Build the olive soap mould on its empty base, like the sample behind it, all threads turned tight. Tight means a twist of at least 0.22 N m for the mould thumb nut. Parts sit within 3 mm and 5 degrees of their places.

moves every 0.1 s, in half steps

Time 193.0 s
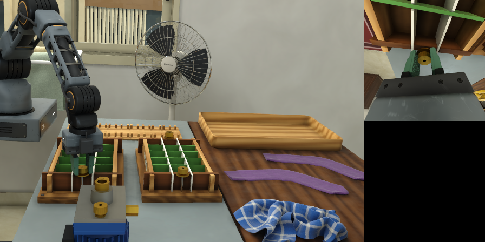C516 R443623542501600499590500543026e400524596

hold
R500500500500500500492
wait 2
R500500500500524500500
R500500500500550500500
R500500500500578500500
R500500500500600500500
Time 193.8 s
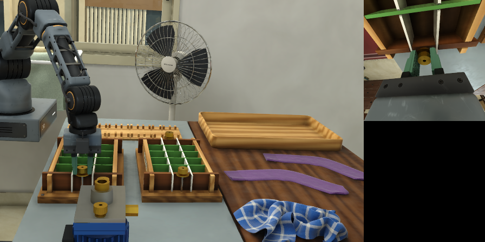C516 R443623542501600500599500511026e400524596

R500500500500610500500
R500500502500612500500
R500500502500610500500
R500498502500610500500
R500498502500612500500
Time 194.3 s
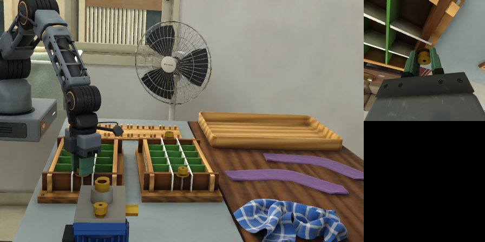C516 R443623542500600500560500420026e400524596

R500498502500612500500
R500498502500612500500
R500498502500610500500
R500498502500610500500
R500498502500610500500
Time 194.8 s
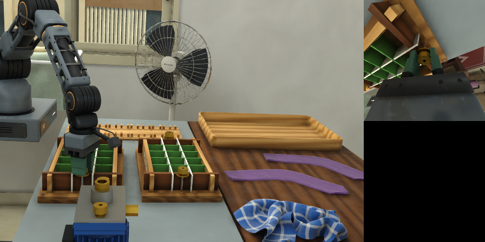C516 R443623542501600500461500408026e400524596

R500498502500610500500
R500498502500612500500
R500498502500612500500
R500498502500612500500
R500498502500610500500
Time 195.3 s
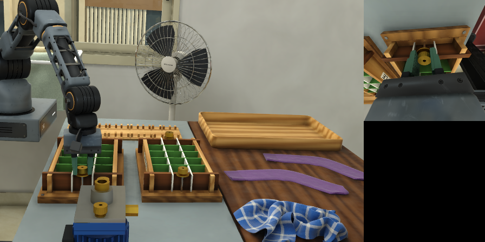C516 R443623542501600500401501487026e400524596

R500498502500610500500
R500498502500612500500
R500498502500610500500
R500498502500610500500
R502498502500612500500
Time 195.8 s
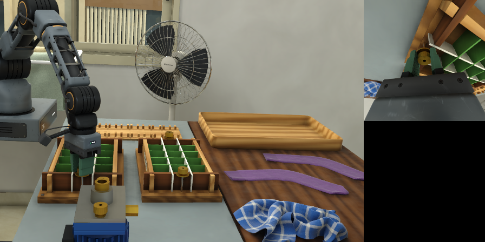C516 R443623542501600500430501572026e400524596

R502498502500612500500
R502498502500612500500
R502498502500612500500
R502498502500608500510
R502498502500586500509
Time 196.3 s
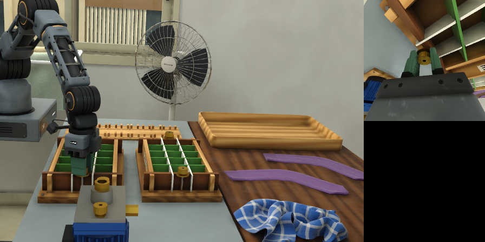C516 R443623542501600500536500593026e400524596

R502498502500560500500
R502498502500512500500
R500498500500464500500
R500500500500424500500
R500500500500400500500
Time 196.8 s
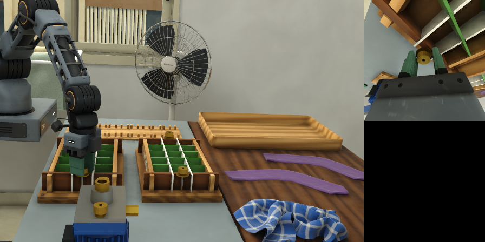C516 R443623542501600500532500595035e400524596

R500500500500390500500
R500500500500388500500
R500500500500390500500
R500500500500390500500
R500500500500390500500
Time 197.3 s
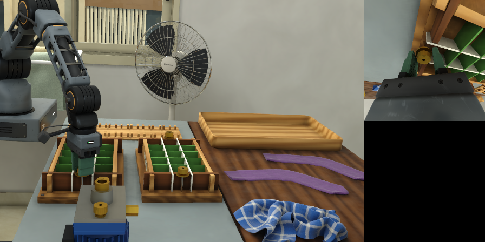C516 R443623542501600499435501576035e400524596

R500500500500388500500
R500500500500388500500
R500500500500388500500
R500500500500388500500
R500500500500390500500
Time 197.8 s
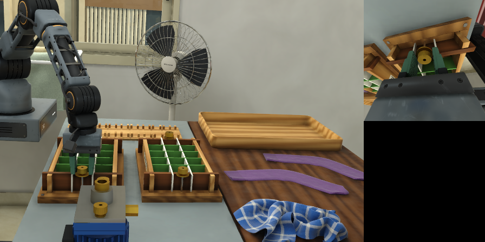C516 R443623542501600500400501492035e400524596

R500500500500390502500
R500498500500390502500
R500500500500388500500
R500500500500390500500
R500500500500390500500
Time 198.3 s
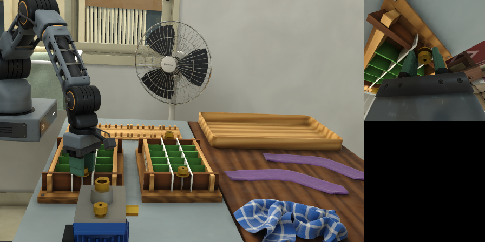C516 R443623542500600499465500406035e400524596

R500500500500388500500
R500500500500390500500
R500500500500388500500
R500500500500388500500
R500500500500390500500
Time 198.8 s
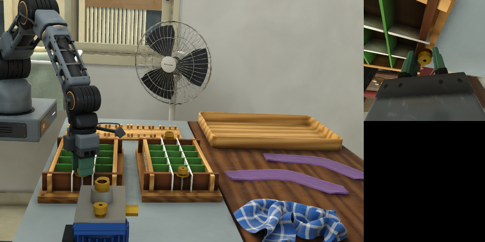C516 R443623542501600500564499423035e400524596

R500500500500390500500
R500500500500390500500
R500500500500390500500
R500500500500394500485
R500500500500412500500
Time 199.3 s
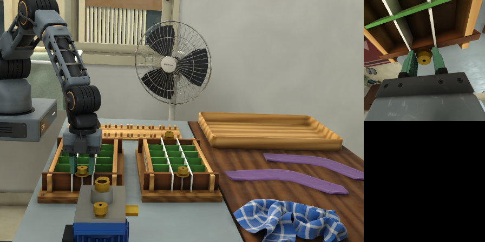C516 R443623542501600500600499505035e400524596

R500498500500436500500
R500498500500466500500
hold
hold
hold
hold
